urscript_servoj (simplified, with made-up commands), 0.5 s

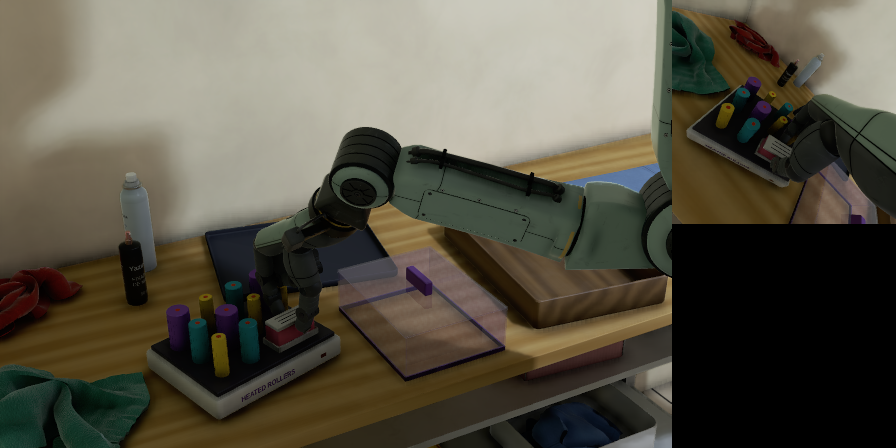R joints -44 -11 115 -23 -74 39, 414 244 78, 1 1 -100, 99 11 1, 16, tips 20 32 148, 21 81 150, 8 54 76, -14 51 68. Torso joints 646. Base. Camera -453 753 691, 75 -50 -44, -57 -82 -3
servoj([-0.7767, -0.1963, 2.0132, -0.3953, -1.2936, 0.6741])
rq_move(219)
set_thumb([0.020, 0.032, 0.148])
set_index([0.021, 0.081, 0.150])
set_middle([0.008, 0.054, 0.076])
set_ring([-0.014, 0.051, 0.068])
set_torso([0.646])
set_base([0.000, 0.000, 0.0000])

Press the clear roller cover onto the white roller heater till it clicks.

servoj([-0.7769, -0.1714, 2.1298, -0.3836, -1.4245, 0.6194])
rq_move(208)
set_thumb([0.020, 0.029, 0.148])
set_index([0.020, 0.084, 0.150])
set_middle([0.008, 0.053, 0.088])
set_ring([-0.014, 0.049, 0.079])
set_base([0.000, 0.000, -0.0002])
